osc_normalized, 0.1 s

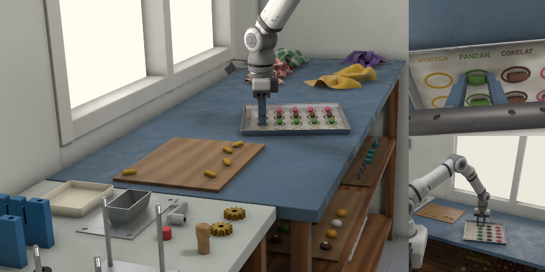R 465 -476 19, 0 0 -100, -9 -100 0, 32. Base. Camera 609 1238 490, 1 -96 -29, -100 0 -5

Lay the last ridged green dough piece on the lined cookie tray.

[0.000, 0.002, 0.000, 0.004, 0.000, 0.000, 0.29, 0.000, 0.000, 0.000]
